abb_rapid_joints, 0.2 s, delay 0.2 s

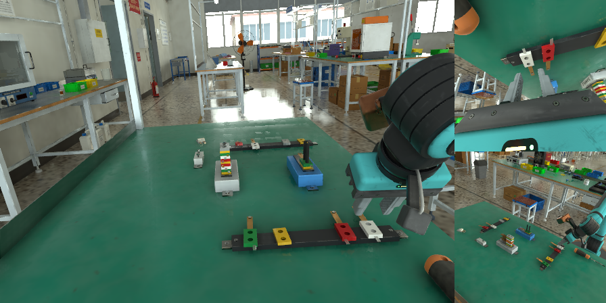R joints -7 -6 122 -37 68 105, 572 -60 56, 7 -55 -83, 99 13 0, 32. Base. Camera 714 396 314, 18 -93 -33, -98 -17 -6
MoveAbsJ [-7.2,-5.7,122.0,-36.6,68.1,105.4], vmax, fine, tool0;
g_MoveTo 32.5;
Set_base [0.0,0.0,0.0];

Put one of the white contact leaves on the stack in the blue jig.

MoveAbsJ [-7.2,-5.4,122.7,-36.8,67.3,105.9], vmax, fine, tool0;
